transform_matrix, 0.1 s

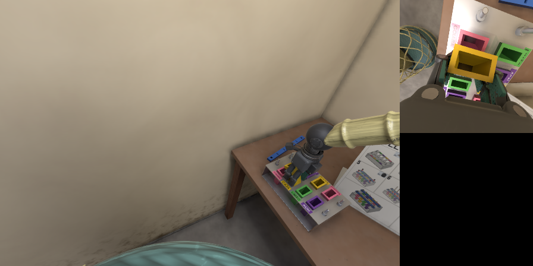R 657 -170 114, 0 1 -100, 73 -68 0, 50. Base. Camera 127 29 779, 66 26 -71, 37 -93 0
matrix: 0.678 0.735 0.002 0.657 0.735 -0.678 0.009 -0.170 0.008 -0.005 -1.000 0.114; gripper: 0.050
base: 0.000 0.000 0.000

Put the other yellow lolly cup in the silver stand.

matrix: 0.678 0.735 0.001 0.655 0.735 -0.678 0.004 -0.172 0.003 -0.002 -1.000 0.102; gripper: 0.042
